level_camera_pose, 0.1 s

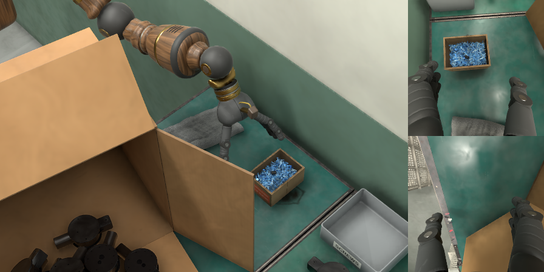R -650 1346 514, 0 100 0, 75 0 66, 126, tips 0 -75 145, 23 74 147, 0 74 147, -23 74 147. L 39 1322 996, 31 85 -42, -84 3 -54, 126, tips 0 75 145, 23 -76 145, 0 -75 146, -23 -77 145. Camera 2166, -4 79 62, 100 6 0
R338837379500600500575500566126t500500500i500500500m500500500r500500500 L510830499531585458416503446126t500500500i500500500m500500500r500500500

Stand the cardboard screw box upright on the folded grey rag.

L518830495537582456423501436126t500503498i500499500m500498499
